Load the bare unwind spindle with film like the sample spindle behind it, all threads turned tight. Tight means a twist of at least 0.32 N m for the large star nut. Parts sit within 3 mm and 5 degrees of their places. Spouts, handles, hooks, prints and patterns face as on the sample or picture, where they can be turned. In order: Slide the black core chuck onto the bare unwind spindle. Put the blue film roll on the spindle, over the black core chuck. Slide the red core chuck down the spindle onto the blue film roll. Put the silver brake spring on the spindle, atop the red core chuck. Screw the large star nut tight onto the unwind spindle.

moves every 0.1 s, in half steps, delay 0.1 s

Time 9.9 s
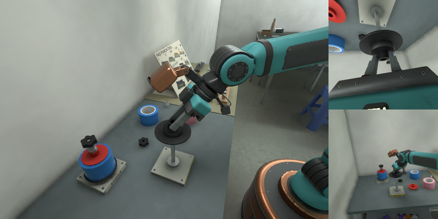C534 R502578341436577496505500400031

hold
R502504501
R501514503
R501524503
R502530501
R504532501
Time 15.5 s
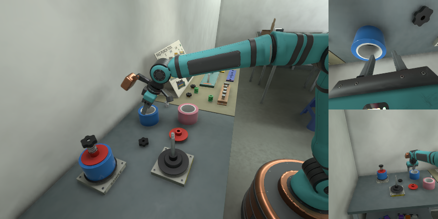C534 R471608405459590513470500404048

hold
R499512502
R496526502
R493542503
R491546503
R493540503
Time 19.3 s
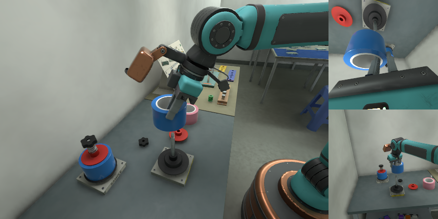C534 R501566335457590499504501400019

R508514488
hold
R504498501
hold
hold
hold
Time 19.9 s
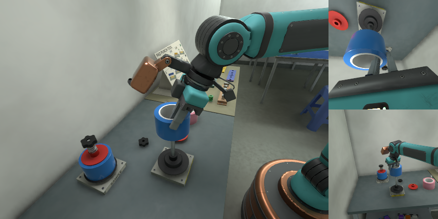C534 R502570331457590498505500400019

R503512499
R503530499
R503560499
R503584502
R503600502
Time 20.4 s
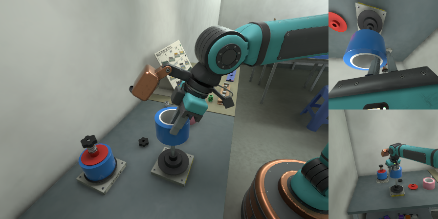C534 R502576330457590498505500400019

R503604502
R504602501
R504596501
R504580501
R502562501
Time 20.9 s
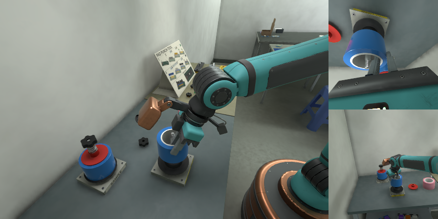C534 R502598331457590498505500400019

R502546501
R502536501
R504530501
R504524501
R504514501
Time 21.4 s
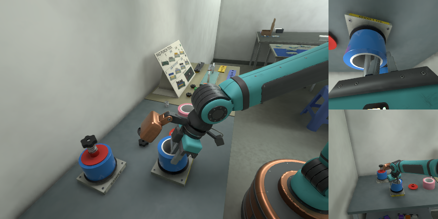C534 R502608331457590498505500400019

hold
hold
R502500501500500500517
R502500501
hold
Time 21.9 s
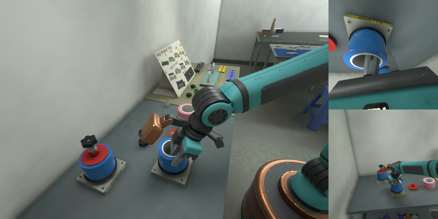C534 R502609331457590498505500400036

hold
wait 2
R509484501
R514470500
R525448502
R534434506
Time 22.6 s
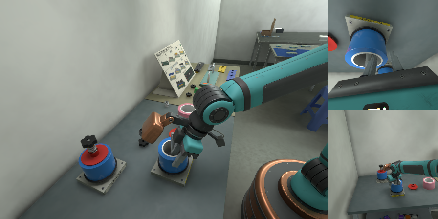C534 R503607331457590498505500400036

R545430523500502500500
R556436545499504497526
R561456575501508496500
R560480601499512494500
R549506617500516493500
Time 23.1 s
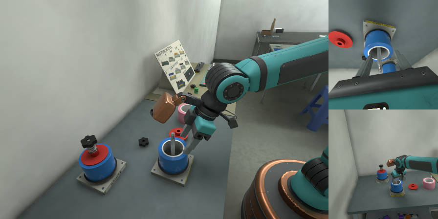C534 R513596339458591499503500400062

R532526623500518490500
R512542624501518488500
R496554623501520488500
R485562618501518491500
R479566609500516493500
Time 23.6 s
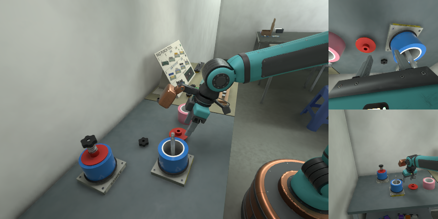C534 R517602364465594503490500400062

R479562592501512496500
R481556574501508496500
R487544551
R493532532
R497516515500502500500
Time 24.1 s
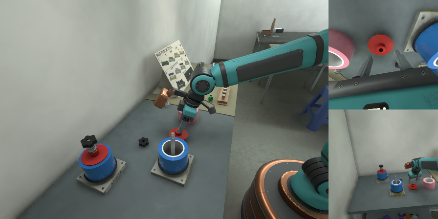C534 R512615381468595505483500401062

hold
R501500503
R502498501
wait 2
R500510500
R497524501
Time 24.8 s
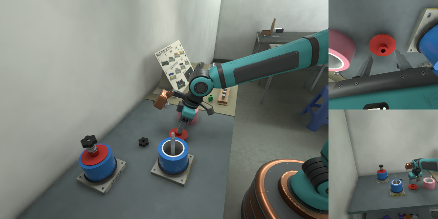C534 R512616382468595506483500402062

R494538501
R494542501
R497536501
R499526502
R500514500
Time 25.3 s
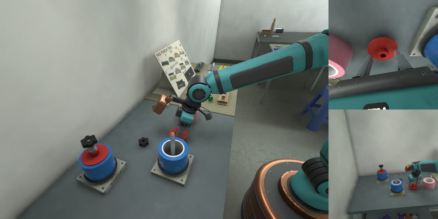C534 R511624382468595506483500402062

hold
hold
R502498501500500500460
R502498501500500500460
R502498501500500500460
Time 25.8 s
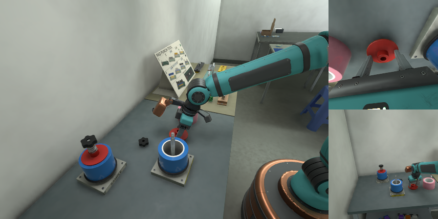C534 R510626382468595506483500402058

R503496499500500500464
hold
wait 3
R503484499
R501466496
R498434484500496500500
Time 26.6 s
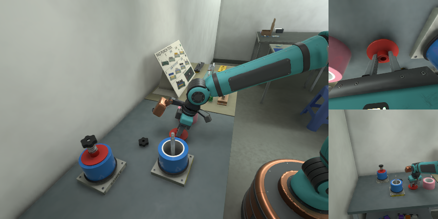C534 R510625382469595506483500402030

R495406468500494500500
R493380454500490500500
R491368446499488502500
R490364440499486502500
R489366434499482502500
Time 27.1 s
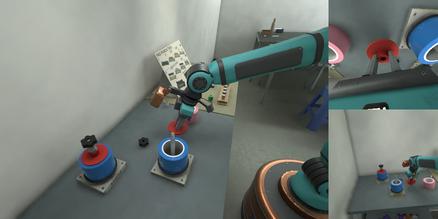C534 R509607375469595504487500401030

R487370426500482500500
R486378418500480500500
R481394403500484500500
R479416392500486500500
R479450392499488502500
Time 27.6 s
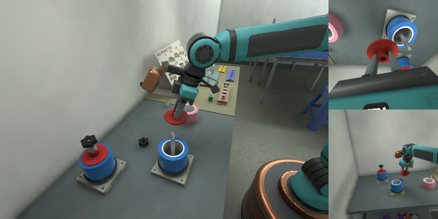C534 R506580357468595500501501400030

R483482404
R490508433499494502500
R496518463
R502516487
R502508497
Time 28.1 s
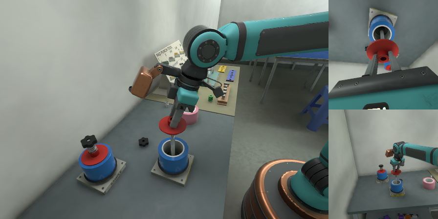C534 R502578342468595499506501400030

hold
hold
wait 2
R503504502
R503514502
R503524502
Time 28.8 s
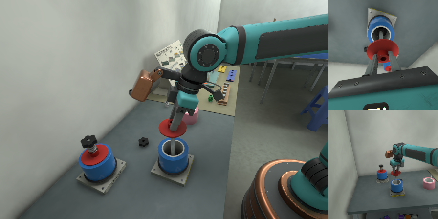C534 R502579341468595498506500400030

R503528502
R502530501
R503532499
R503534499
R504536501
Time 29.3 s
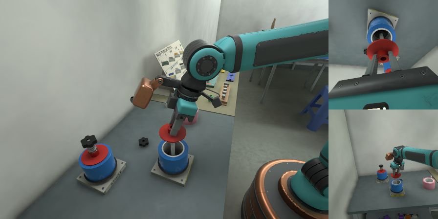C534 R502585342468595498506500400030

R503548502
R503560502
R502564501
R503556499
R503542499
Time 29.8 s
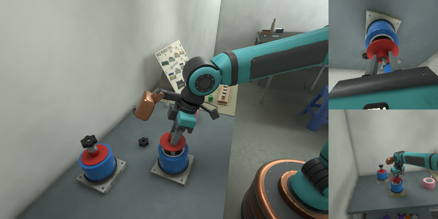C534 R502598342468595498506500400030

R504530501
hold
hold
hold
R502500501500500500518
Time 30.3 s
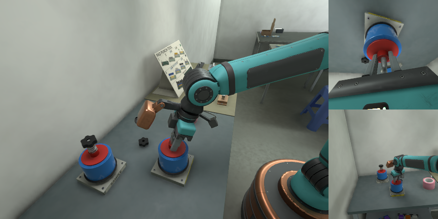C534 R502603342468595498506500400030

hold
hold
hold
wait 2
R509482501
R514464500
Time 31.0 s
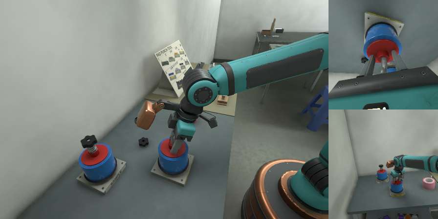C534 R502603342468595498506500400048

R521436502
R524412504500502500500
R523388513
R523374527500504500500
R516386554500506500500
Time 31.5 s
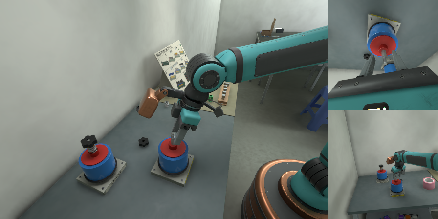C534 R506588343468595499505500400048

R512410583500508500508
R507458611500510500500
R501500626499512502500
R497538633501512503500
R495558632502514501500
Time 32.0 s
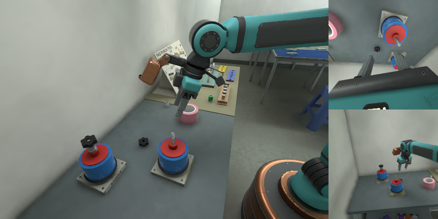C534 R507576359468595500500500400056

R494566631502516501500
R494570631502516501500
R492566633501518503500
R493564635501518503500
R493558635502518501500
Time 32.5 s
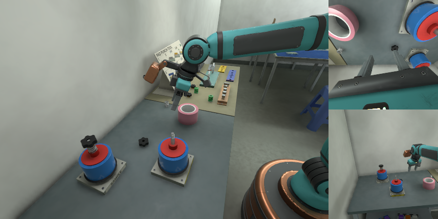C534 R505589386467594503489500401056

R492556637502516501500
R492552640502516501500
R494548641502514501500
R493546643502514501500
R492544640502512501500
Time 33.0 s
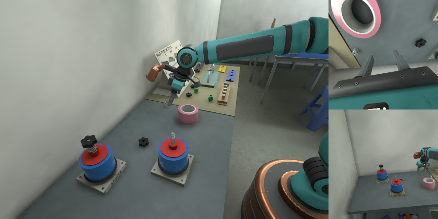C534 R503602417467594508476499403056

R491548639502510501500
R491550634502510501500
R490552619
R493554596502506501500
R492546565
